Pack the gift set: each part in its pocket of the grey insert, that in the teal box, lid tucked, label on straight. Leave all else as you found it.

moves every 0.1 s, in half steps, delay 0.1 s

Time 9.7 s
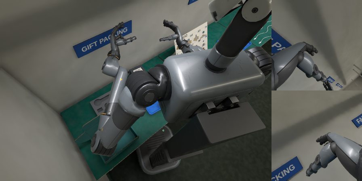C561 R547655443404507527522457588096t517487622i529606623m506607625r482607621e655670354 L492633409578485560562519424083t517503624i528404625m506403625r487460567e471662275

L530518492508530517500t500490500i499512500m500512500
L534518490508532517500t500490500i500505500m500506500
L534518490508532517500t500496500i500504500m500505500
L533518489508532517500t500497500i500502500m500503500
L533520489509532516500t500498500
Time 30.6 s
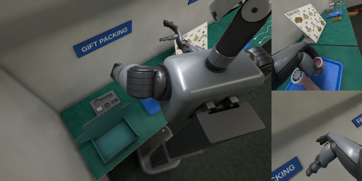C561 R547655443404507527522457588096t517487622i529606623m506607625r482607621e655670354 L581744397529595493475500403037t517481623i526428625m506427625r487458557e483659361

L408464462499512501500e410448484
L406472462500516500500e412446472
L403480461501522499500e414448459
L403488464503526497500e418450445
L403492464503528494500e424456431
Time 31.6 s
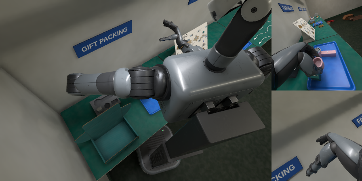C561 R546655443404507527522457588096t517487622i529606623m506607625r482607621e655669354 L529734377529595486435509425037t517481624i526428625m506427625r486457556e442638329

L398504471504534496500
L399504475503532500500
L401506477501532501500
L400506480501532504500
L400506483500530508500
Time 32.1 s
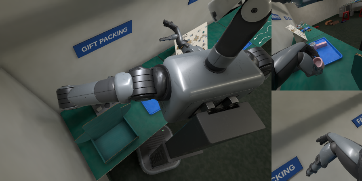C561 R546655443404507527522457588096t517487622i529606623m506607625r482607621e655670354 L501735370525595481415512449037t517481624i526428625m506427625r486457556e439635312

L400504485499528511500
L399506484498528513500
L400508485498526515500
L402510487498526518500
L403514488498526518500
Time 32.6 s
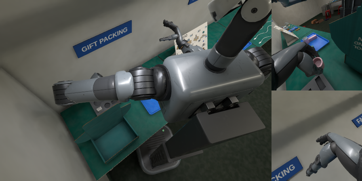C561 R546655443404507527522457588096t517487622i529606623m506607625r482607621e654670354 L473737365508597476404501473037t517481624i526428625m506427625r486457556e437630314

L403518491499524517500
L418536490499520514500
L445560493499514511500
L475568496498508507500
L492560500
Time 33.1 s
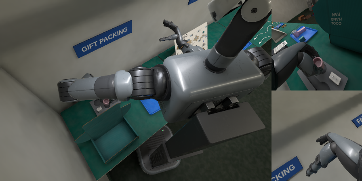C561 R546655443404507527522457588096t517487622i529606623m506607625r482607621e654670354 L451748363491596475401489491037t517481624i526428625m506427625r486457556e438633319

L500540500
L501518499
L501502499
hold
hold
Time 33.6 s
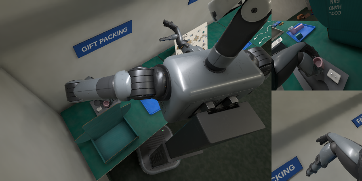C561 R546655443404507527522457588096t517487622i529606623m506607625r482607621e655670354 L451755363490596475401488492037t517481624i526428625m506427625r486457556e442641323

L503506500507500502500
L504512499510500502500
L503512497507500502500
L503510500
L503506500500500497500
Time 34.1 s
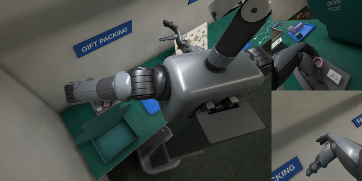C561 R546655443404507527522457588096t517487622i529606623m506607625r482607621e655670354 L451757363489597480401487491037t517481624i526428625m506427625r486457556e442641321

L501506501497500494500
L499508501495500488500
L494512503494500484500
L491516502495500486500
L494516503496500490500
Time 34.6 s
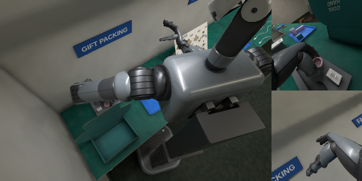C561 R546655443404507527522457588096t517487622i529606623m506607625r482607621e655670354 L451760363499597476400497491037t517481624i526428625m506427625r486457556e445646324

L497510503
hold
hold
hold
Lt501490498i500505499m500505498
Lt500497500i500502500m500502500
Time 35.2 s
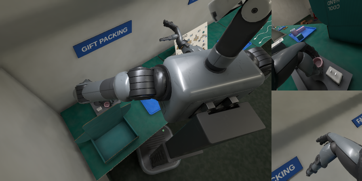C561 R547655443404507527522457588096t517487622i529606623m506607625r482607621e655670354 L451761363502597475400500491037t517481624i526428625m506427624r486457556e448651327

Lt500501500i500499500m500499500
Lt500501500
Lt500501500i500498500m500498500
Lt500502500i500497500m500497500
Lt500505500i501492500m500493501r500501502
Lt500505500m500491501r500501505
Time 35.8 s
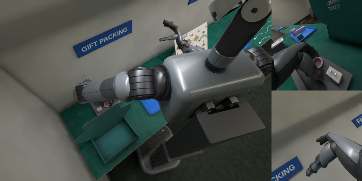C561 R547655443404507527522457588096t517487622i529606623m506607625r482607621e655670354 L450761363502597475400499491042t517484624i526426625m506426624r486457556e448651326

Lt500503500m500491501r500503506
Li500499500m500492501r500502506
Lr500501505
Lm500495501r500500504
hold
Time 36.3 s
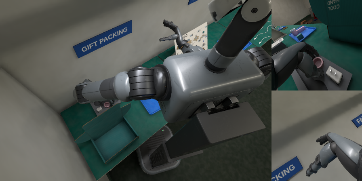C561 R547655443404507527522457588096t517487622i529606623m506607625r482607621e655670354 L450761363502597475400500491053t517488624i527419625m506418624r487460563e448650326

hold
L501480499t500497500i500503500m500501500r500500501
L504454499t500495500i500505500m500504500
L508430503
L522424510497498500500m500505500
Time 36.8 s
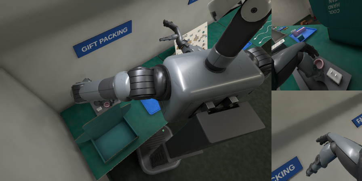C561 R546656443404507527522457588096t517487622i529606623m506607625r482607621e655670354 L451756363501597475400499491050t517486624i526422625m506418625r487460567e445646324

L551448524493494501500i500502500m500501500
L579480536489490502500t500494499i500503499m500503499r500500499
L593496543487488501500t500499500i500501500m500501500r500499500
L593498545487488498500i500499500m500502500
L591494544487488495500r500500501
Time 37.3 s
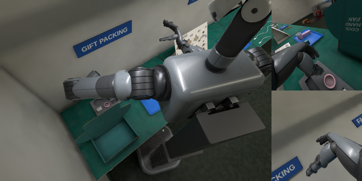C561 R546655443404507527522457588096t517487622i529606623m506607625r482607621e654670354 L466745370502595468401497485040t517480623i526426624m506423624r487460566e441639325

L590488542489486494500
L590484542490484492500
L590484542490484492500
L589480544488486492500
L589478544488486492500
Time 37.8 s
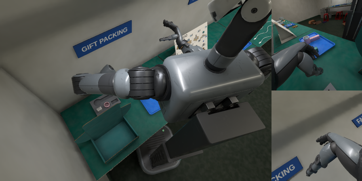C561 R546655443404507527522457588096t517487622i529606623m506607625r482607621e654670354 L492742382512590459404500472042t517482624i526424625m506424624r487460567e446644334

L589478544486486494500
L587484540485488495500
L579510528486490497500
L566538513489492497500
L540548502
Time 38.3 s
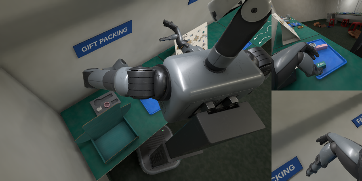C561 R547655443404507527522457588096t517487622i529606623m506607625r482607621e654670354 L516738392521583448408500462042t517482624i526424625m506424624r487460567e455649346

L517542495499498499500
L504524496
L500508497
hold
hold
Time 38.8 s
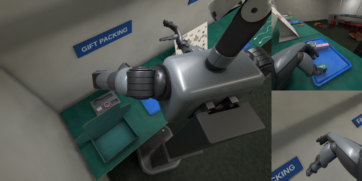C561 R546655443404507527522457588096t517487622i529606623m506607625r482607621e654670354 L522747392524581446409500460042t517482624i526424625m506424624r487460567e462656348

L502518493
L503536486
L504544483
L503544486
L505540487
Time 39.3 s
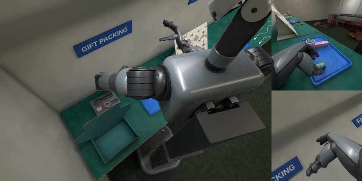C561 R546655443404507527522457588096t517487622i529606623m506607625r482607621e654670354 L522753389524581446409500459042t517482624i526424625m506424624r487460567e465659347

L505532493
L502518496
hold
L499500501
hold
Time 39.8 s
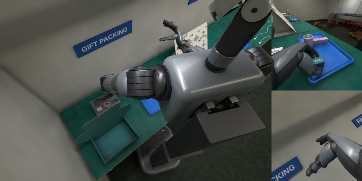C561 R547655443404507527522457588096t517487622i529606623m506607625r482607621e654670354 L523760387524581446409500459042t517482624i526424625m506424624r487460567e470663347

hold
Lt500497500i500503500m500503500
Lt500494500i499505500m500505500
Li499506500
Lt500495500i499506500m500505500
Lt500495500i499506500m500505500
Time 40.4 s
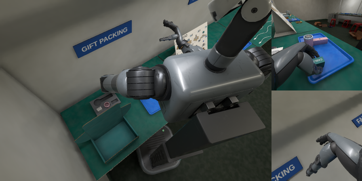C561 R547655443404507527522457588096t517487622i529606623m506607625r482607621e655670354 L523760388524581447409500459033t517478624i526429625m506428624r487460567e470663347

Lt500495500i499506500m500505500
Lt500495500i499506500m500505500
Lt500500499i500501500m500505500
Lt500496499i500503499m500501500r500500499
Lt501491498i500505499m500502499r500500498
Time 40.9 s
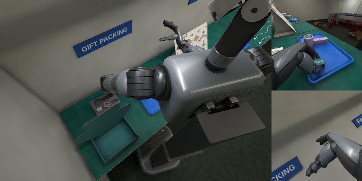C561 R547655443404507527522457588096t517487622i529606623m506607625r482607621e655670354 L523760388524581447409500459023t517474624i525435625m506434625r487460567e470663347

Lt501485497i499507498m500503498r500500497
Lt502485496m500505498r500500497
Li499508498m500506498r500500497
Lr500500497
Lr500500497
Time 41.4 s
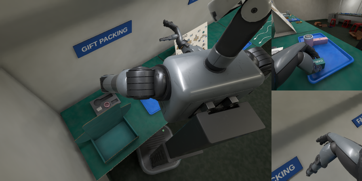C561 R546655443404507527522457588096t517487622i529606623m506607625r482607621e655670354 L523760388524581447409500459021t517472623i525435625m506434624r487460563e470663347

Lr500500497
hold
L500496500r500499497
L501476499
L499450499
L490430498501506501500r500499498
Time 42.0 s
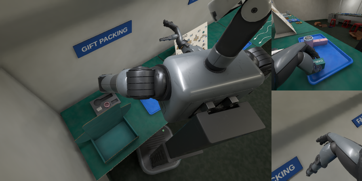C561 R547655443404507527522457588096t517487622i529606623m506607625r482607621e655670354 L523757388524581447409500459021t517472623i525435625m506434624r487459558e468662346

L483422496501514501500
L471444492501524501500
L461472490503534503500
L455488489503538503500
L454496488503538503500
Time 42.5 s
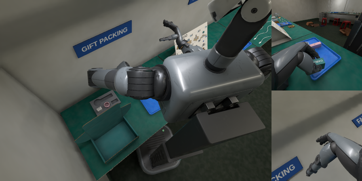C561 R546655443404507527522457588096t517487622i529606623m506607625r482607621e655670354 L516743386512583446403499476021t517472623i525435625m506434624r487458556e457651348

L454498488504536504500
L454496485504536504500
L453496484503538506500
L453496484503538506500
L453496484504536504500
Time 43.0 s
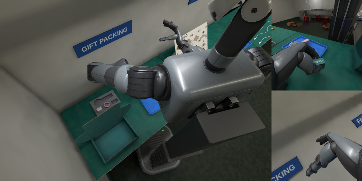C561 R546655443404507527522457588096t517487622i529606623m506607625r482607621e655670354 L502742382490585448401495511021t517472623i525435625m506434624r487458556e457646352

L451496482505536506500
L451496482504538507500
L451494482503538506500
L450492481503536506500
L447492481503536506500
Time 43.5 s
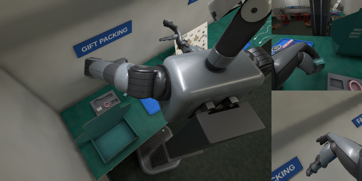C561 R546655443404507527522457588096t517487622i529606623m506607625r482607621e655670354 L487741377467586461413488547021t517472623i525435625m506434624r487458556e455641354

L444492480504536504500
L443492482504536504500
L441494480503536506500
L443500482503536506500
L454532485501528504500
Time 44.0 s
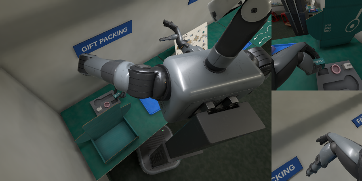C561 R546655443404507527522457588096t517487622i529606623m506607625r482607621e655670354 L470739373452585478435482574021t517472623i525435625m506434624r487458556e451634353

L471562492501516501500
L486568497501508501500
L497554500
L500530500
L500508500500500500500
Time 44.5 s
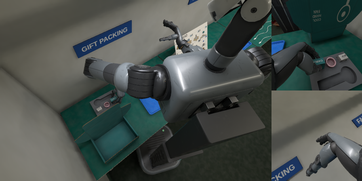C561 R546656443404507527522457588096t517487622i529606623m506607625r482607621e654670354 L465753371449584485444480580021t517472623i525435625m506434624r487458556e455641354

L501498499
hold
hold
L503500503500494497500
L504502504500490494500
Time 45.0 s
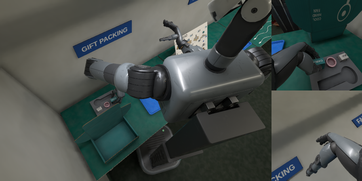C561 R546655443404507527522457588096t517487622i529606623m506607625r482607621e655670354 L465753371449584485444480580021t517472623i525435625m506434624r487458556e456642354

L503504503500492494500t501487497i499509497r500499500
L500504500
L501506499
L500508500
L499506499496500501500
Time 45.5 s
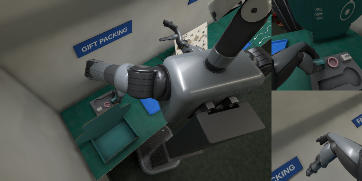C561 R546655443404507527522457588096t517487622i529606623m506607625r482607621e655670354 L465755372452586482439482577021t516473624i525436625m506434624r486457556e456643353

L499506499489500499500
L497510506480500496500
L498514513475500496500
L499518514477502499500
L501518513485500498500
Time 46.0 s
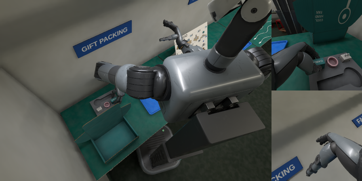C561 R546655443404507527522457588096t517487622i529606623m506607625r482607621e654670354 L465758373454583469439496579021t516473624i525436625m506434624r486457556e465651357

L500510506492500500500
hold
hold
hold
hold
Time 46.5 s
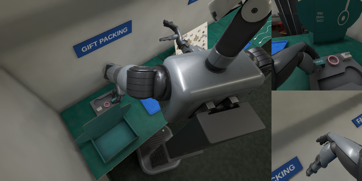C561 R546655443404507527522457588096t517487622i529606623m506607625r482607621e655670354 L465760373455582464439501579021t516473624i525436625m506434624r486457556e475657359

hold
Lt501493499i500504499m500503499
L500500500t500499500i500501500m500501500
Lt500501500i500499500m500499500
Lt500501500i500498500m500498500
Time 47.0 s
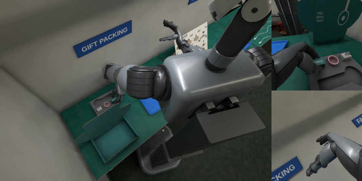C561 R547655443404507527522457588096t517487622i529606623m506607625r482607621e655670354 L465760373455582464439501579023t516474624i525435625m506434625r486457556e475657359

Lt500502500i500498500m500497500
Lt500502500i500497500m500497500
Lt501504500i501494500m500495500r500501504
Lm500497500r500501505
Lr500501505
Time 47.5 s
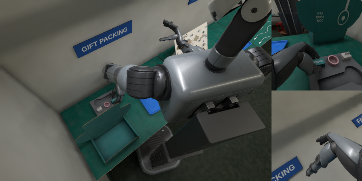C561 R547655443404507527522457588096t517487622i529606623m506607625r482607621e655670354 L465760373455582464439501579031t516477624i526430625m506429625r487458558e475657359

Lr500501505
Lr500501505
Lr500501504
hold
hold
L500476500t500504500i500496500m500495500r500500501
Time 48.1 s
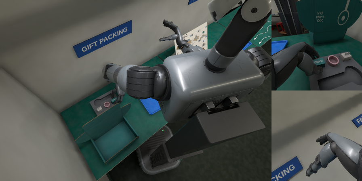C561 R546655443404507527522457588096t517487622i529606623m506607625r482607621e655670354 L465760373455582464439501579034t517479624i526428625m506428625r487459566e475657359

L503448500500498500500t500510500i501490500m500489500
L514428503501494499500t500515500i501485500m500485500
L532424506500488497500t500516500i501485500m500485500
L562442511500478497500
L590468516499470496500
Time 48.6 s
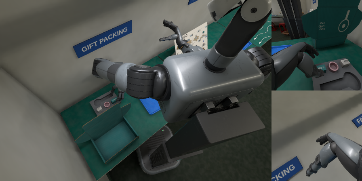C561 R546655443404507527522457588096t517487622i529606623m506607625r482607621e655670354 L469746374457582463436501577063t516493624i527413625m506413625r487459567e461645358

L604484522499464496500
L601490525500462497500
L594488526500464497500e514508506
L587482527500464497500e510502505
L579474531501462499500
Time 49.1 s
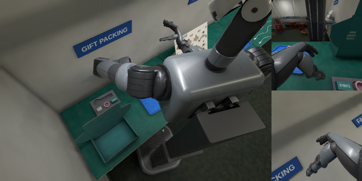C561 R547656443404507527522457588096t517487622i529606623m506607625r482607621e654670354 L495740380473583452415503553073t516498624i528409625m506409625r487459567e463646359

L572468532501462501500
L565464533501462501500
L561460534501462501500
L556460535500462503500
L554464535500464503500
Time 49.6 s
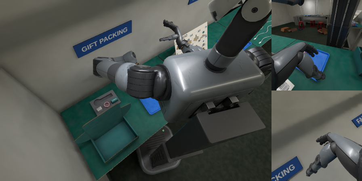C561 R547656443404507527522457588096t517487622i529606623m506607625r482607621e655670354 L515730388490583446402501519073t516499624i528409625m506409625r487459567e463645359

L554470535501464501500
L556478535501462501500
L555486534501462501500
L557494532503464500500
L555504531503464500500
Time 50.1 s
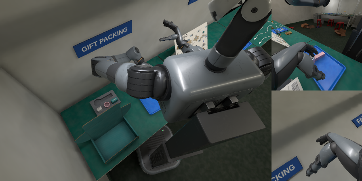C561 R547655443404507527522457588096t517487622i529606623m506607625r482607621e655670354 L531723398508583445401499484073t516499624i528409625m506409625r487459567e462644359

L557512530503464500500
L557524530503462500500
L557536527503464500500
L553554519504468499500
L548568511504472499500
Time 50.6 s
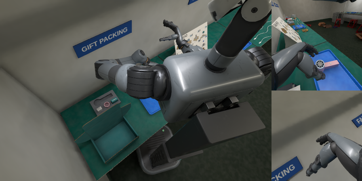C561 R546655443404507527522457588096t517487622i529606623m506607625r482607621e655670354 L547728407525584452412499452073t516499624i528409625m506409625r487459567e466650358

L532566503503482500500
L519552497501492501500
L506530495
hold
hold
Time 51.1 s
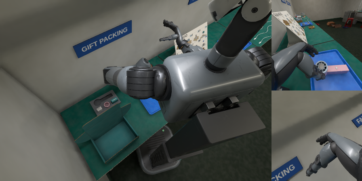C561 R547655443404507527522457588096t517487622i529606623m506607625r482607621e655670354 L555742408532585457420500439073t516498624i528409625m506409625r487459567e474658356

L500500500
L501504499
L503520492
L506536486
L508544485
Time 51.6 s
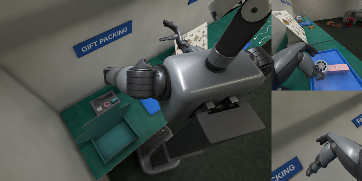C561 R546655443404507527522457588096t517487622i529606623m506607625r482607621e655670354 L555744407532585458420500439073t516498624i528409625m506409625r487459567e475659356

L505546487
L505542490
L505534493
L503518497
hold
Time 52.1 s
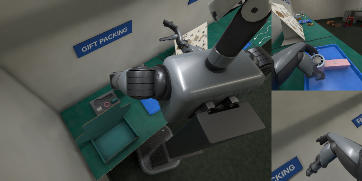C561 R547655443404507527522457588096t517487622i529606623m506607625r482607621e655670354 L557755404532585457420500439073t516498624i528409625m506409625r487459567e482665353

hold
hold
Lt500497500i500503500m500505500
hold
Li500504500m500505500
Lt500497500i500504500m500505500
